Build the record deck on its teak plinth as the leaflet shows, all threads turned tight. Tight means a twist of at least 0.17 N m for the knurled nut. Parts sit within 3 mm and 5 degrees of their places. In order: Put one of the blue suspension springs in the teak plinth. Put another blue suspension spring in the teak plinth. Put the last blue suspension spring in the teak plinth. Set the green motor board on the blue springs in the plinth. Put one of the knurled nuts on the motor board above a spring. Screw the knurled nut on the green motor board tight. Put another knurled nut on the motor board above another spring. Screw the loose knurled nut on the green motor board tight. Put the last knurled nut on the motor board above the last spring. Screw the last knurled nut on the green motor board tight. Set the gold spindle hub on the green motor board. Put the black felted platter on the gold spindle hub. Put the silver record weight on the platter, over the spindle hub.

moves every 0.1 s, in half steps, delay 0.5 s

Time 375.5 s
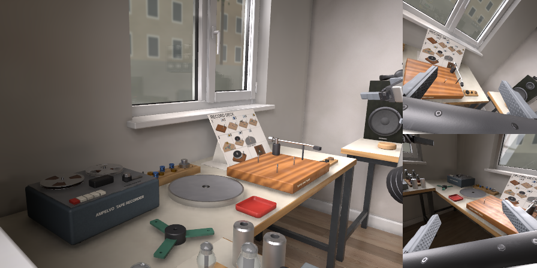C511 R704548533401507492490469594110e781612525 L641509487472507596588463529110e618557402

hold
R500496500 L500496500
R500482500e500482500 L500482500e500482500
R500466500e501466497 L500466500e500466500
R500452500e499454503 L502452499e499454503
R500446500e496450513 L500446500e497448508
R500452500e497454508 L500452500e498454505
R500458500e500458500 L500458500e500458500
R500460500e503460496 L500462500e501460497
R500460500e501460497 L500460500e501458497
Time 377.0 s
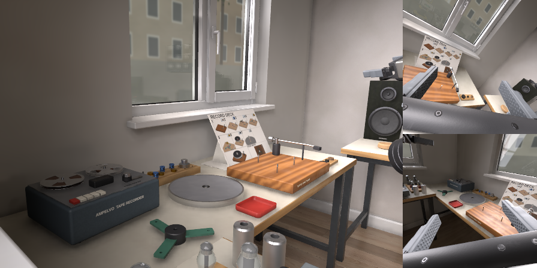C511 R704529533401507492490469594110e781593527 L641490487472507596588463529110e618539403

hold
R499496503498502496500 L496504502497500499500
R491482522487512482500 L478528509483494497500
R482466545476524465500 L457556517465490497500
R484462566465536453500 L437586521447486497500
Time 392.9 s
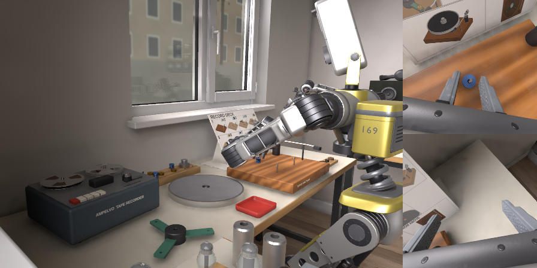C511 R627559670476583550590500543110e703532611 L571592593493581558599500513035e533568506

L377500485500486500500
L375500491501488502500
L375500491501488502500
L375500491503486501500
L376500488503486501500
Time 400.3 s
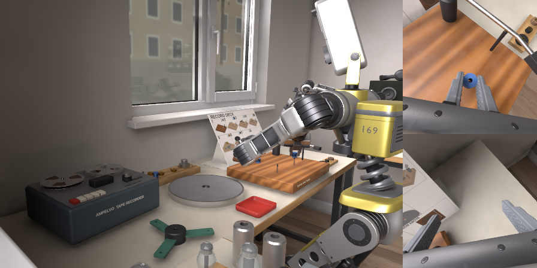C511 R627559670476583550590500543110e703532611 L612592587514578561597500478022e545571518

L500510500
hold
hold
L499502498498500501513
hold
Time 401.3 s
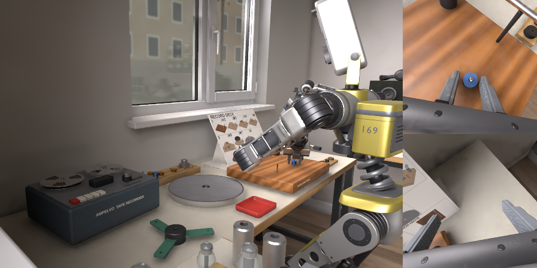C511 R627559670476583550590500543110e703532611 L612600587514578561597500478035e546574514

L481438434487478491500e486486503
L451452415481466489500e462472492
L416472425479458490500e436454474
L388488446478456491500e427458451
L376496461479456490500
L370502468480456492500
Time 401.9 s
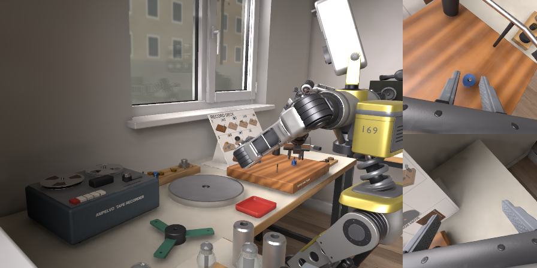C511 R627559670476583550590500543110e703532611 L610590583513579560598497482035e544572516

L370504471484458495500
L370504471485458496500
L371502470485456496500
L371500470486456498500
L372500472488456499500
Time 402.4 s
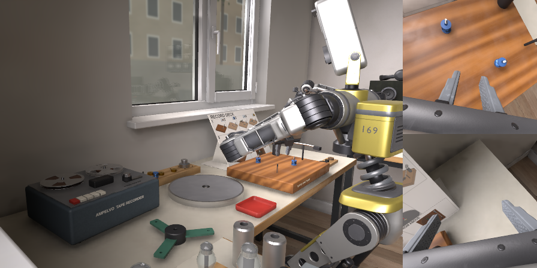C511 R627559670476583550590500543110e703532611 L585585567501588547597488521035e528564502

L372502472489456501500
L371502474490456503500
L370502477493456504500
L370504480494454505500
L371506483495454507500
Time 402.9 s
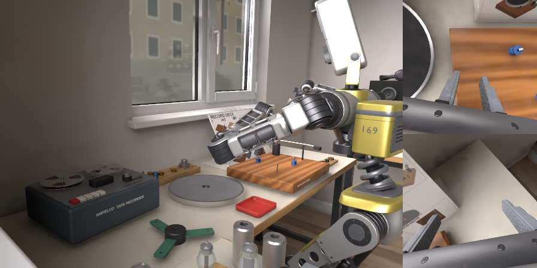C511 R627559670476583550590500543110e703532611 L551585559488594532581490558035e519558483

L371506488495456509500
L370508490496456511500
L370508495498456510500
L370508499499456512500
L370508499500456513500
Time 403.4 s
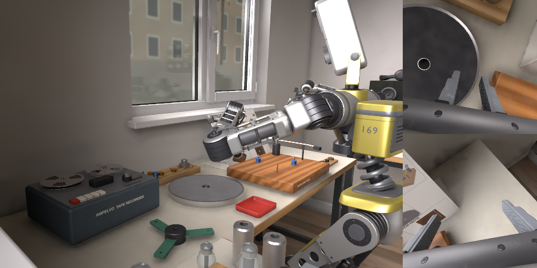C511 R627559670476583550590500543110e703532611 L516586552476595518550497586035e516553475

L373510500501458515500
L375510499502460517500
L394514501502466517500
L427522501502476513500
L461520502502488508500
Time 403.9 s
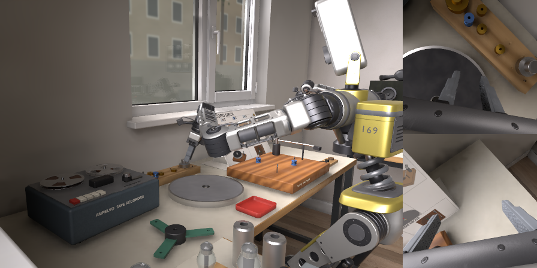C511 R627559670476583550590500543110e703532611 L481588550464593502511502599035e516551481

L486510503
L498502505
hold
hold
hold
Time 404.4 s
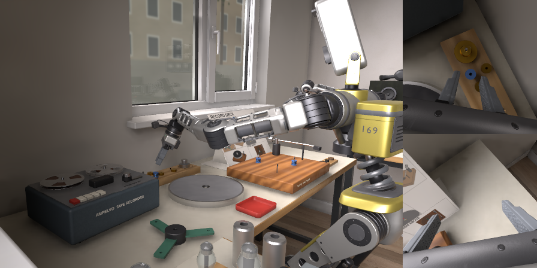C511 R627559670476583550590500543110e703532611 L455592549455589491480500598035e517548493

L501524502
L501548502
L501556502
L500546500
L501528502
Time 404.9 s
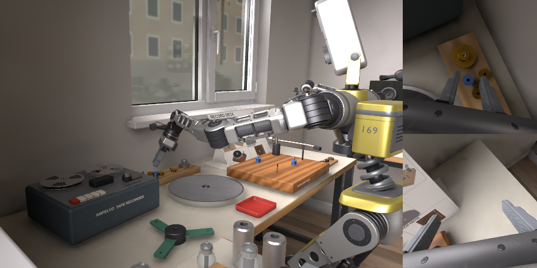C511 R627559670476583550590500543110e703532611 L454593550454588491480500598035e517548493

hold
hold
L499498498500500500478
hold
L500500500
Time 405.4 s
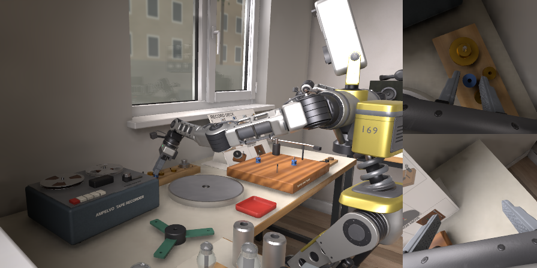C511 R627559670476583550590500543110e703532611 L454604550454588491480500598035e519552495

hold
hold
hold
L502470499499504498500
L509438496496512496500
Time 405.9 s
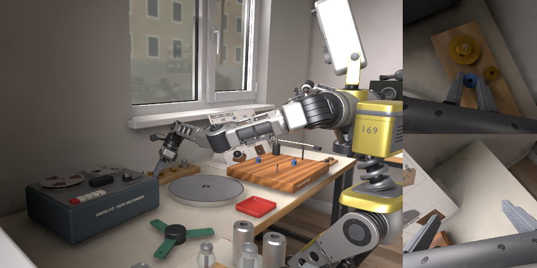C511 R627559670476583550590500543110e703532611 L454605550454588491480500598022e519552495

L528418488491530487500
L550422484484550477500
L578444486482564473500
L601472492485568474500
L614494495488568475500
L619502497488568475500
L622504498491570478500
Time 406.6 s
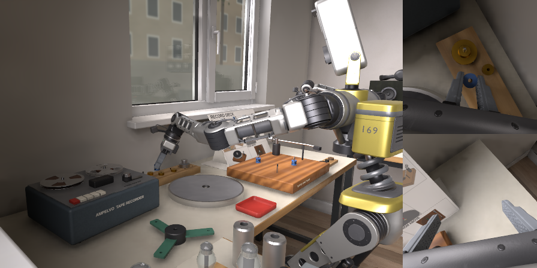C511 R627559670476583550590500543110e703532611 L458592549458591494496505600022e516547488

L624504499496572478500
L624502499498572479500
L623502500501572479500
L623504500504572480500
L623502500507570483500
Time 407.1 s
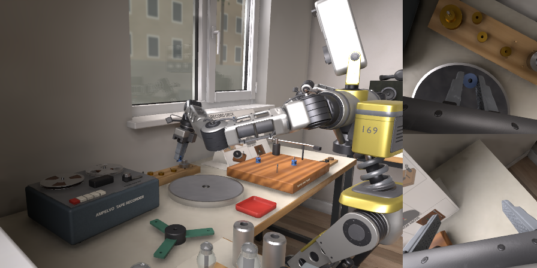C511 R627559670476583550590500543110e703532611 L486586547477597502556512582022e514548476

L623502501512570483500
L624500503514572484500
L624500508518572487500
L623500510519570488500
L622500511522568489500
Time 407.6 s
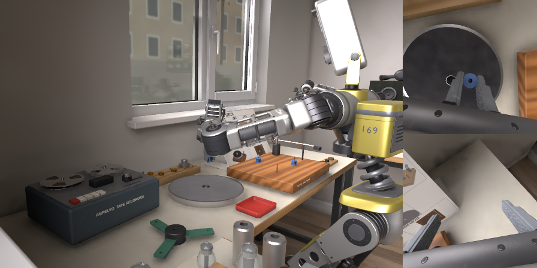C511 R627559670476583550590500543110e703532611 L518586547498599511595499530022e515550471

L621498514524568490500
L619498515530566492500
L613500516530562494500
L589506514524548495500
L561512510516534496500
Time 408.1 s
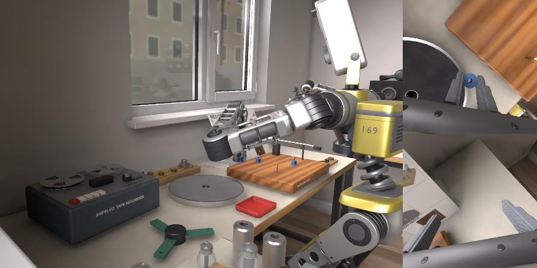C511 R627559670476583550590500543110e703532611 L550586548519596520593489465022e517555473

L531510505511516499500
L509504500504504500500
L500500500500500500500
hold
L501500502
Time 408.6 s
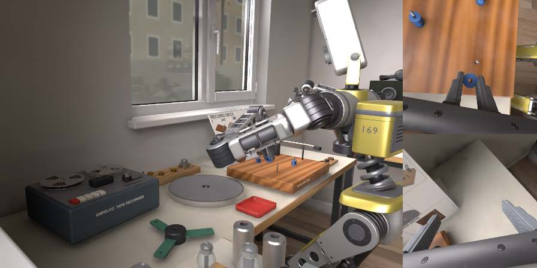C511 R627559670476583550590500543110e703532611 L578587552537589527561498421022e521562481

L508500507
L518502513
L519504515
L515506513
L510510506
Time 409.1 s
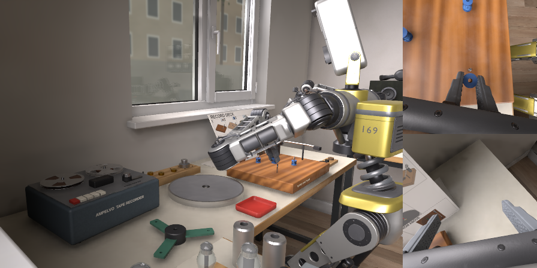C511 R627559670476583550590500543110e703532611 L580588552538588527558500418022e521563481

L504514503
L500522500
L498530501
L498536501
L497538499
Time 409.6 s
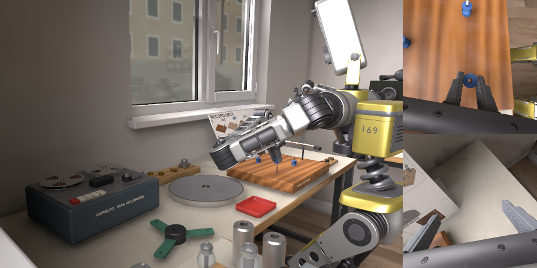C511 R627559670476583550590500543110e703532611 L584589555538588527558500418022e523565486

L498530501
L498520501
L498510501
hold
hold
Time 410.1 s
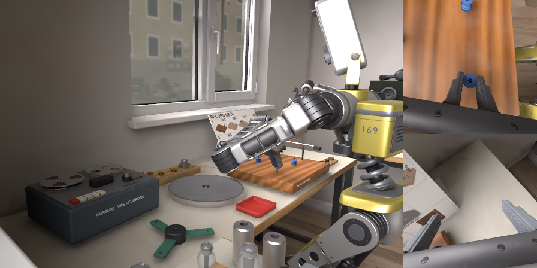C511 R627559670476583550590500543110e703532611 L585596555539588527557500418023e524568483

L498502501501500502512
hold
hold
L498502501500500500500
hold
hold
